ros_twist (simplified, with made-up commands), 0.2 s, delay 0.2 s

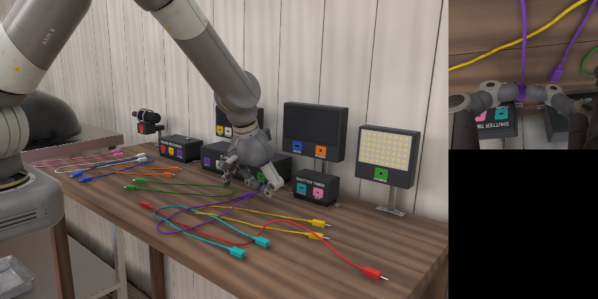R 606 -220 45, 37 2 -93, 13 99 8, 8, tips 0 -18 158, 30 107 170, 0 13 160, -30 114 166. Base. Camera -116 -783 392, 70 67 -25, 69 -72 0

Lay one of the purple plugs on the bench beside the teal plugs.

twist: {linear: {x: -0.007, y: -0.022, z: 0.055}, angular: {x: 0.00, y: 0.00, z: -0.17}}
gripper: {position: 0.000}
thumb: {thumb_x: 0.000, thumb_y: 0.000, thumb_z: 0.000}
index: {index_x: 0.000, index_y: -0.015, index_z: 0.006}
middle: {middle_x: 0.000, middle_y: 0.000, middle_z: 0.000}
ring: {ring_x: 0.000, ring_y: -0.031, ring_z: 0.015}
cmd_vel: {linear: {x: 0.000, y: 0.000}, angular: {z: 0.00}}
